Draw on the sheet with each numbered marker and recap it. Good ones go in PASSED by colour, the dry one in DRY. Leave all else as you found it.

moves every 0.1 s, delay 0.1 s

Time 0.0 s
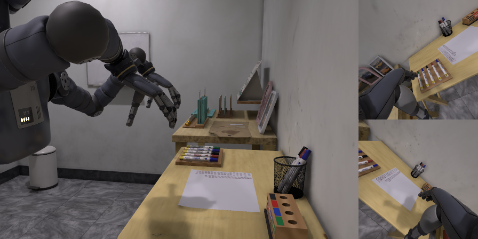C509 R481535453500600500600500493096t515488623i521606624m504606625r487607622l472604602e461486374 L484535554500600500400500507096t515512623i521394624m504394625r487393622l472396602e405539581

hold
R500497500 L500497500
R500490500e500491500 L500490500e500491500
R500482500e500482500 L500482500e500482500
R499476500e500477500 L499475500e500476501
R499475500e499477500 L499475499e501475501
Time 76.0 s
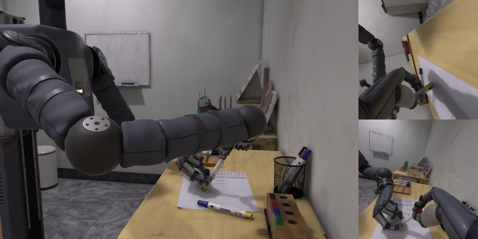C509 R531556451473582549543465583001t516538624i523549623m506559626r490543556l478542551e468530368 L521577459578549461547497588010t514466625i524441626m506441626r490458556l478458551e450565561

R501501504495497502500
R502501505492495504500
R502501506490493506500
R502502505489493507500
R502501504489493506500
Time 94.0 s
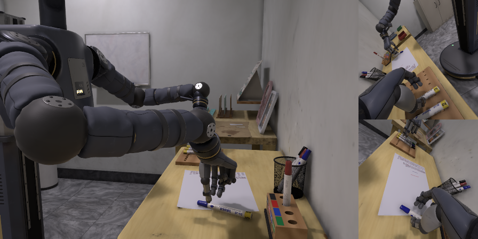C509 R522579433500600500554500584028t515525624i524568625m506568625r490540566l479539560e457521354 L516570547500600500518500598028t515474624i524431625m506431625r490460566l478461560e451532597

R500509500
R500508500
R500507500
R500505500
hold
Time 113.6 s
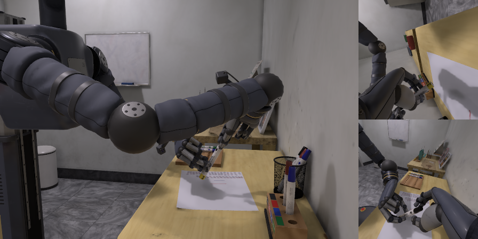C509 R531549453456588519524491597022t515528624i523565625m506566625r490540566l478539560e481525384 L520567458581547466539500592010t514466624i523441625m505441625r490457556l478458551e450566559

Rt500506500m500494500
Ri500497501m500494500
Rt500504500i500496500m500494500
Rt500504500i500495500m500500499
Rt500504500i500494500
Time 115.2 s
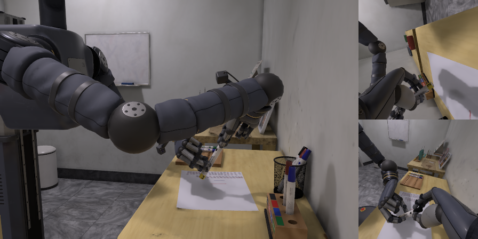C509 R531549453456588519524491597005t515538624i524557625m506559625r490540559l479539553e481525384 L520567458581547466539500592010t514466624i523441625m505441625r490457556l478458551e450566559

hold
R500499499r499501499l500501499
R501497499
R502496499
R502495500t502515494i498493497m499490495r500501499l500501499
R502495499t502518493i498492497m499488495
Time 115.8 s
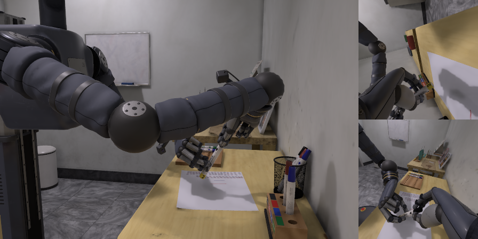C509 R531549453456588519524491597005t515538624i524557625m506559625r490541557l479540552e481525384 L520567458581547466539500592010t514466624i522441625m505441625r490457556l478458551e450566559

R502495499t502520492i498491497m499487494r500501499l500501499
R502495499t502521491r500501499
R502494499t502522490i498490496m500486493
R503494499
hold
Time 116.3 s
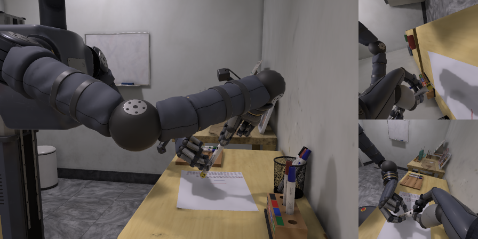C509 R531548453456588519524491597005t515538624i523556625m506559625r490543556l478542551e481524385 L521566458582546465539500592010t513466624i522441625m505441625r490457556l478458551e451566559

R502494499
R502494499
R503494499
R503494499
hold
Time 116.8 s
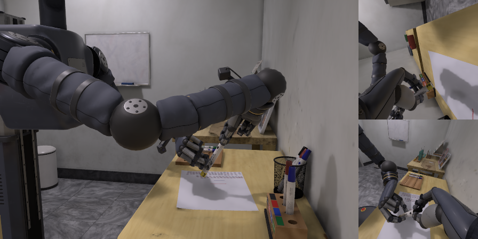C509 R532547453456588519524491597005t515538624i523556625m506559626r490543556l478542551e481524385 L521566458582546465539500592010t513466624i522441625m505441625r490457556l478458551e451566559

R502493499
hold
R503494498
R501499499t501514495i499494498m499489494
hold
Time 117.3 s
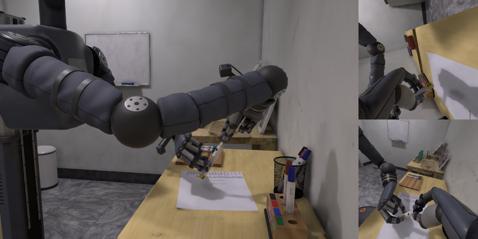C509 R533545452456588519524491597004t515538623i524557625m506559625r490543556l478542551e482523385 L520567458581547466539500592010t514466624i522441625m505441625r490457556l478458551e450566559

R500499500
Rm500490495
hold
hold
R500500500
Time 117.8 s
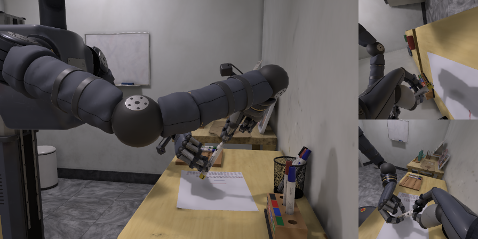C509 R533545452456588519524491597005t516537624i524557625m506558625r490543556l478542551e482523385 L520567458581547466539500592010t514466624i522441625m505441625r490457556l478458551e450566559

hold
hold
R502494499t499514496 L499502501t503475490i499512496m501513494
R505489498t499513496i498494498m499491496 L498504501500500501500t503477491i499511496m501512494
R506487497500501500500t499512496i499495498 L498502502499499504500t502478492i499510496m500511494
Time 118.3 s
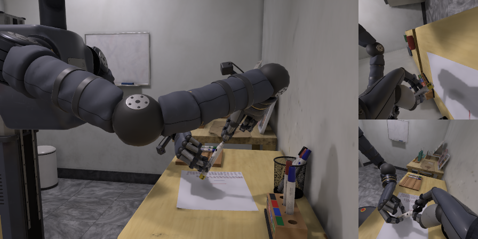C509 R533544452456588519524491597005t516537624i524557625m506558625r490543556l478542551e482522385 L520567458581547466539500592010t514466624i523441625m506441625r490457556l478458551e450566559

R506489496500502500500 L500498503499498509500t502479493i499509497m499511495
R503494491500507500500m500492496 L502495503498497516500t502480493
R500500487500512500500t499512496i499496499 L504492504497495521500t502480493m499510495
R498505484500515500500 L505491505496494525500t502481493i498508497
R497507484500516500500 L505490505496494527500
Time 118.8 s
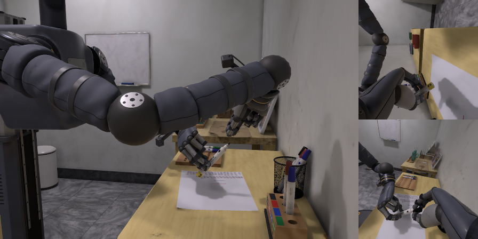C509 R535540448459588524536491593005t516537624i524557625m506558625r490543556l478542551e481521382 L520566460568565468532513594010t515467624i524441625m507441625r490457556l478458551e453565558

R497509485499516500500t498511496 L506491506496495528500
R497508486499515500500e479505475 L506491507496495528500
R498507487500514500500 L506491507496494527500m499509496e515494489
R498505489500511500500 L506492506497494527500
R498503494500506500500 L506495506497494528500
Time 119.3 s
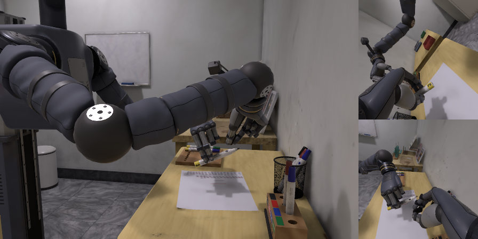C509 R534545441467588534560492579005t515537624i524557625m506558625r490543556l478542551e471525369 L522563464532589467510531594010t515467624i523441625m506441625r490457556l478458551e462561553

L506498507496494528500
L506501508496494527500
L505503507496494527500
R500500500 L505504506496494527500
L505505507496494527500
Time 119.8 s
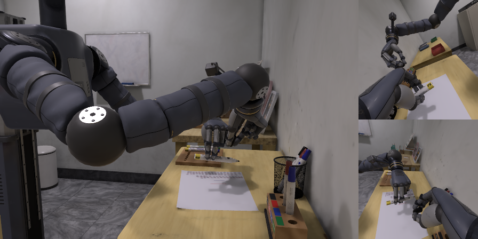C509 R534545440468588535563492577005t515537624i524557625m506558625r490543556l478542551e469526367 L523563467488591461482537591010t515467624i523441625m506441625r490457556l478458551e467559550

L506506508497494527500
L506506508497494527500
L505506507496495526500
L503506506496495524500
L502505505498496518500
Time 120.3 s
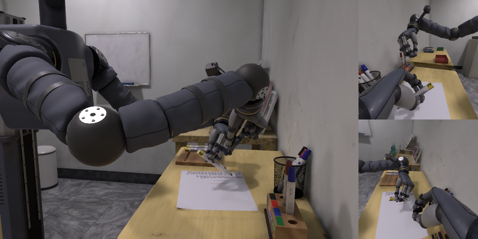C509 R534545440468588535563492577005t515537624i524557625m506558625r490543556l478542551e469526367 L524565471451573452457528586010t515467624i523441625m506441625r490457556l478458551e470558547

L501504503499497512500
L501501501499499506500
hold
hold
hold
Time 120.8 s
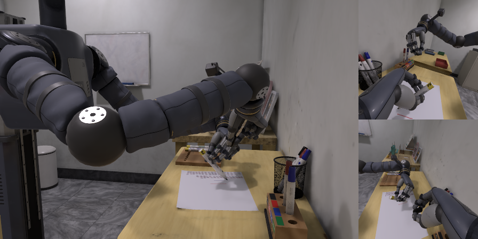C509 R534545440468588535563492577005t515537624i524557625m506558625r490543556l478542551e469526367 L524566471442563449450522584010t515467624i523441625m506441625r490457556l478458551e470558545

L499504500500500499500
L498507500500501498500
L496509500
L494509500
L490506500500500499500
L486502501
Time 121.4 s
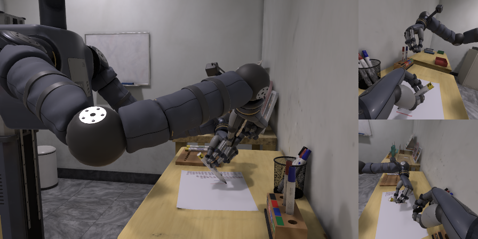C509 R534545440468588535563492577005t515537624i524557625m506558625r490543556l478542551e469526367 L523569471443564449451523584010t515467624i523441625m506441625r490457556l478458551e469559546

L482500501
L481500502
L482500502
L482500501
L483497501
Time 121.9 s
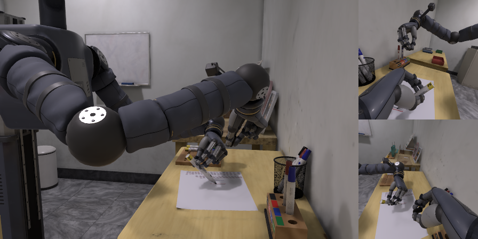C509 R534545440468588535563492577005t515537624i524557625m506558625r490543556l478542551e469526367 L514570472443565449451523584010t515467624i523441625m506441625r490457556l478458551e462563549

L486494501
L491489500501501497500
L496486498501502493500
L500489495502504484500
L502494493503505477500
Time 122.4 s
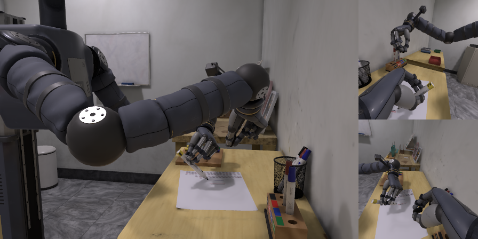C509 R534545440468588535563492577005t515537624i524557625m506558625r490543556l478542551e469526367 L508567472445567450453524585010t515467624i523441625m506441625r490457556l478458551e458564552

L503498492504506473500
L503499492504506471500
L503500493504506470500
L502501493504506470500
L502501492503506470500
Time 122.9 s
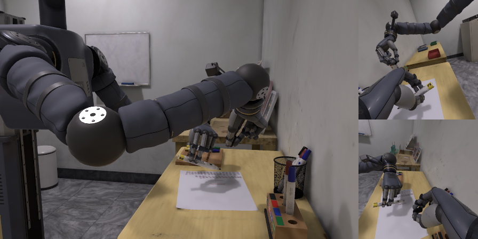C509 R534545440468588535563492577005t515537624i524557625m506558625r490543556l478542551e469526367 L511565468481590460478536591010t515467624i523441625m506441625r490457556l478458551e460563553

L502502492503506470500e493504501
R500501502501499499500 L502503492504506470500
R499502504503497498500 L502504492504506471500
R499503507506494497500 L502506492503506471500
R498505509508491495500 L502509493503506470500
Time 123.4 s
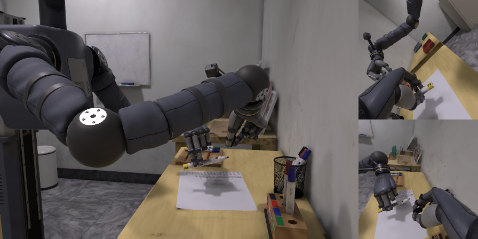C509 R534545441469588536561490579005t515537624i524557625m506558625r490543556l478542551e469526367 L514567464528590467508532594010t515467624i523441625m506441625r490457556l478458551e457564554

R498505511510490495500 L502511493504506470500
R498506512510490495500 L502511493504506470500
R499506512510490495500 L503511493504506470500
R498507512509491495500 L503511494504505471500
R497508510507493496500 L503512495503505476500e487503504
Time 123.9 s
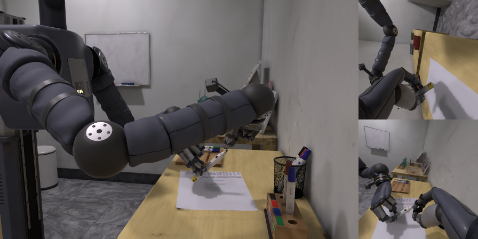C509 R533548446469584544547473584005t515537624i524557625m506558625r490543556l478542551e469533373 L517571461565569467530516594010t515467624i523441625m506441625r490457556l478458551e450566558

R497508508505495497500 L502513496502504481500
R498506506 L501511497501502489500
R499505504 L500509499501501495500
L501504500
R499501500
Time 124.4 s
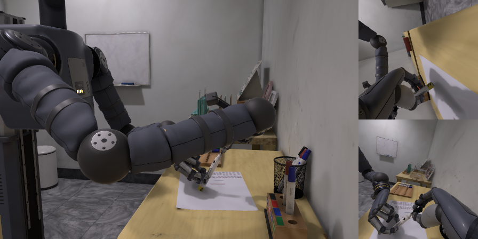C509 R532552451469581549537462585005t515537624i524557625m506558625r490543556l478542551e469536376 L519576458582545465539499592010t515467624i523441625m506441625r490457556l478458551e445567560

L500500500
hold
R500501500
R499504502 L500501500
R497507504 L500502500
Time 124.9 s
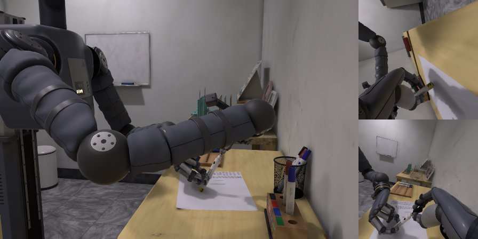C509 R532552451469581549537463585005t515537624i524557625m506558625r490543556l478542551e469537376 L519577459582544465540499592010t515467624i523441625m506441625r490457556l478458551e445567560

R496507503500500499500
R497506501
R497506499
R496506499
R497505500
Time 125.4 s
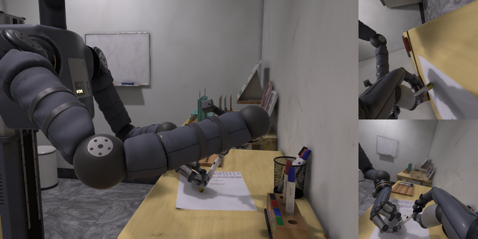C509 R530556452470582549537462585005t515537624i524557625m506558625r490543556l478542551e468539376 L519577458582544465539499592010t515467624i523441625m506441625r490457556l478458551e445567560

R498503501
R499503502
R500503503498499501500
R500502504495497503500
R501501505492495504500
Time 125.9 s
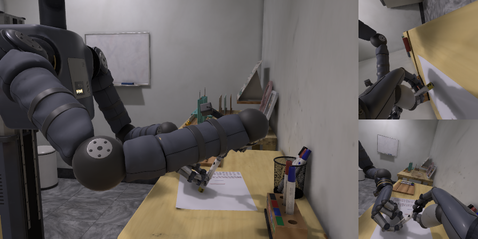C509 R529558452469582547536464586005t515537624i524557625m506558625r490543556l478542551e467539376 L519577458582544465540499592010t514467624i523441625m506441625r490457556l478458551e445567560

R501501505489494505500
R502501505487493505500
R501501504488493505500
R500501503490494504500
R500500501494497502500
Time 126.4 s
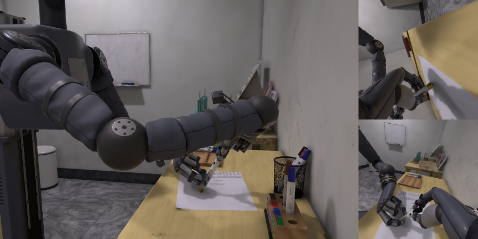C509 R530559454457586526528485595005t515537624i524556625m506558625r490543556l478542551e476533383 L519577459582544465539499592010t514467624i523441625m506441625r490457556l478458551e445567560

hold
hold
hold
hold
R499503501t499513495i498494497
R498505501t499514495i498494498m500491496
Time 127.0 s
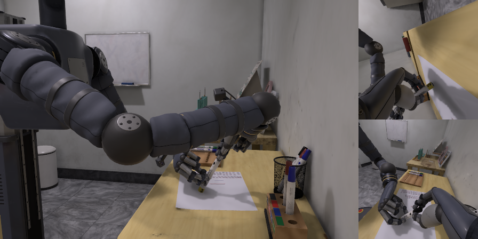C509 R530559454456587522526489596005t515537624i524556625m506558625r490543556l478542551e478531384 L519577459582545465539499592010t514467624i523441625m506441625r490457556l478458551e445567560

R497506501
R496508502t500516495i499494498m500490496
Rt500518493i499492497m499489495
Rt501521492m499488494
R496508501i498492497
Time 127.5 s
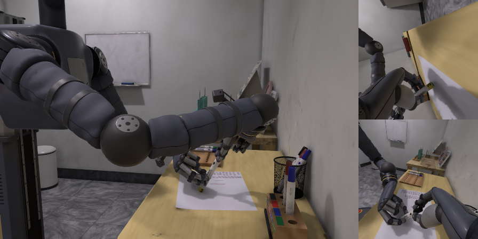C509 R529559454456587523527488596005t515537624i524556625m507558625r490543556l478542551e477531384 L519577459582544465539499592010t514467624i523441625m506441625r490457556l478458551e445567560

R496509501t501520492
R495510501
R495511501
Rt503522492m499489496
R496510501499499502500
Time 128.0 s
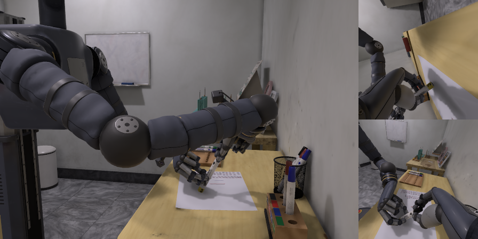C509 R529560454457587524527488595005t515537624i524556625m506558624r490543556l478542551e477532384 L519577459582544465539499592010t515467624i523441625m506441625r490457556l478458551e445567560

R498507501
R499503500
R500499499e501496498
R502496499
R503495499
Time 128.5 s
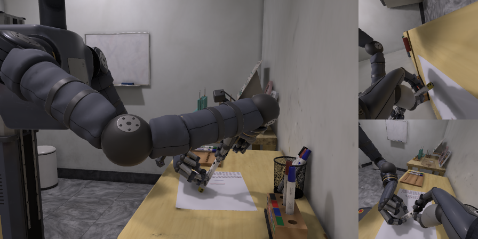C509 R529559454455587523526489596004t515538624i524556625m506558625r490543556l478542551e478531384 L519577459582544465539499592010t514467624i523441625m506441625r490457556l478458551e445567560

R503495499t502518492
Rt503520491i498490496m500488494
hold
R501497500
Rt502521492
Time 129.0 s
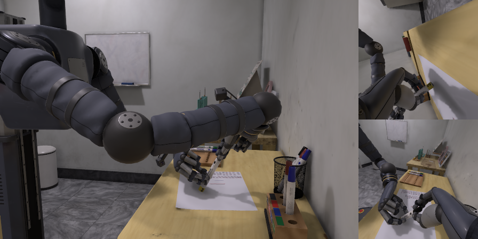C509 R530558454455586522526489596004t515538624i524557625m506558625r490543556l478542551e478530384 L519577458583544465539500592010t514467624i523441625m506441625r490457556l478458551e445567560

Rt502519492i498491496m499489494 L499503501t502486496i500506498m500507497
R500498500t501517494i498492497m499490495 Lt501495499i500502500m500502499
Rt501516494i498494497 Lt500501500i500499500m500499500
Rt501514495i498494498m500491496 Lt501502500i499498500m500498500
Ri499495498m500492497 Lt501503500i500497500m500497500
R500497500t500509497i499496499m500495498 L497497502t500504500i500496500m500496500
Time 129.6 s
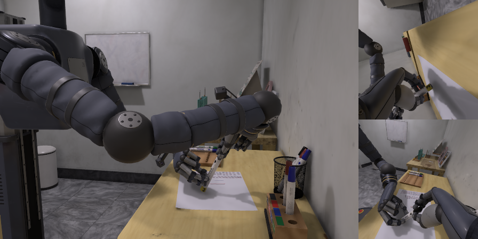C509 R530558454455587523526489596005t515537624i523557625m506557625r490543556l478542551e478530384 L519577458582545465540499592014t514469625i523440625m506440625r490457556l478458551e445567560

R500493500i499496499 L493494503t500506500i500493500m500493500r500502504l500501501
R500488500t500508498 L488490507500500501500t501504500r500501503l500502505
R499485498499501499500 L485486512500500502500r500502506l500501504
R500484495499504497500 L488485521501499505500r500500504
R502485492498506494500 L493487530503498508500r500500504l500500502
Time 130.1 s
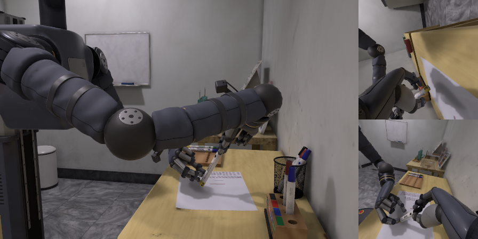C509 R530553453456587522527489596006t515536624i523557625m506558625r490543556l478542551e479528383 L515573462582546465539500592027t515474625i523432625m506432625r490459560l478460555e443567563

R503489487496509492500 L498489540504497512500r500500502e502483528
R503491485495512490500i499497499 L502490546504497515500r500500502l500500502e505478532
R503492483495513489500 L504491549505497516500r500500502e507474534
R504492483496513489500 L505491550505497516500l501500502e507471533
R504493484496513489500 L506491550505497516500r500501501e505470531
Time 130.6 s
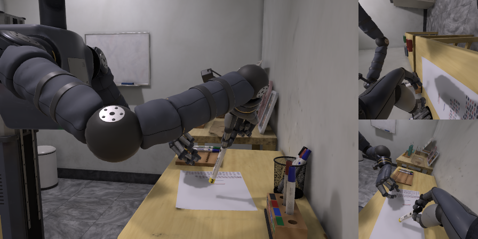C509 R532547447474594522542490590006t515536625i523557625m506558625r490543556l478542551e473526372 L513568483571565472535502594028t515475625i523432625m506432625r490459565l478460558e444557578

R504493484495513489500 L506492550505497516500e504470528
R503493484495513489500 L505494550505497517500l500501501
R503493484495513489500 L505495549505496517500
R504493484495512488500 L506499549505496516500
R504493484495512488500 L506502550505497516500
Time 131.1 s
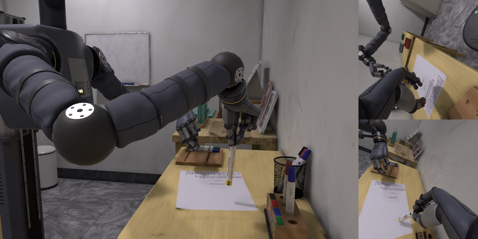C509 R535544438499599517560487579006t515536625i523557625m506558625r490543556l478542551e465524362 L514565510549585482529503596028t515475625i523432625m506432625r490460566l479461560e445541593

R504493485495513489500 L506504550505497516500
R504494485495513489500 L505505550505497516500
R505494485495512489500 L505506549505497516500
R507495485495512490500t499508497i500497499 L505506549505497517500
R513498487497509492500 L506506547505497516500
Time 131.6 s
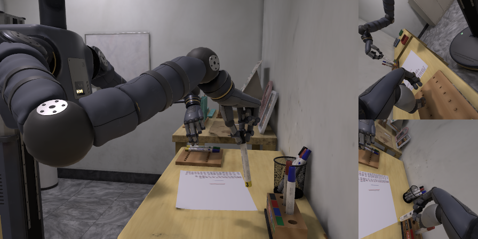C509 R539540429522597506573479565006t515536625i523557625m506558625r490543556l478542551e458522355 L516568537523597492523503597028t515475625i523432625m506432625r490460566l479461560e445532599

R519502489498506495500e502499501 L505505544505497514500
R525505492499503497500 L504504533504498511500
R526506494 L502503522503498507500
R521506496 L501502510502499504500
R514503497t500510497i499496499m500494497
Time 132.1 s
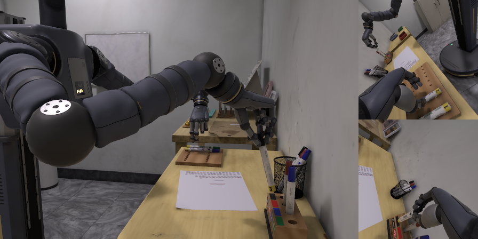C509 R550541424531595500577475558006t515536624i524557625m506558625r490543556l478542551e460522357 L517570557501600498518501598028t515475625i523432625m506432625r490460566l479461560e450529599

R507501499t499509497i499497499 L500500500501500500500
R502500499t499508498
hold
Rm500495498
hold
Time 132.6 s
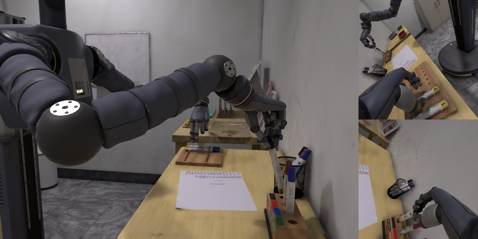C509 R554542423531595500577475558006t514536624i524557625m506557625r490543556l478542551e461523358 L517570558500600500517500598028t515475625i523432625m506432625r490460566l479461560e450529599

R500500500499501500500
R500502500499501498500 L500504500
R500503501499501496500 L500510500
R500504501499501496500 L500516499
R500504500 L500519499501501499500
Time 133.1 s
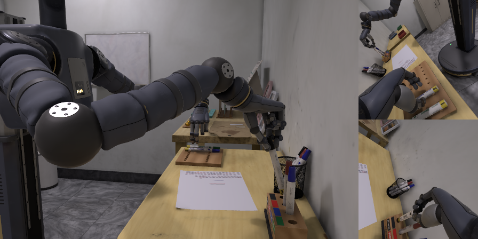C509 R554543423534594498577473558006t514536625i524557625m506558625r490543556l478542551e461523358 L517572558500600500517500598028t515475625i523432625m506432625r490460566l479461560e450530598

R500505500 L500518499
R499505500 L500515500t500495500i500504500m500504500
R495504501 L500511500t500494500i500505500
R493502502 L500507500i500505500m500504500
R500501504497501503500 L500503500t500495500i500505500m500504500
